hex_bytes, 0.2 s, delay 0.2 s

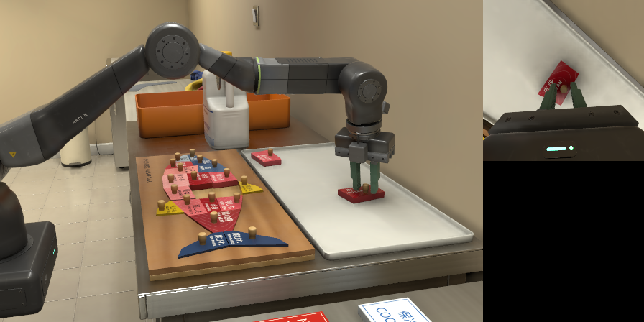R 254 383 1040, 11 98 17, 84 0 -54, 27. Base. Camera 417, -1 30 95, 100 2 0

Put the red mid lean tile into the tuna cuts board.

800800800800800800FEF800800800
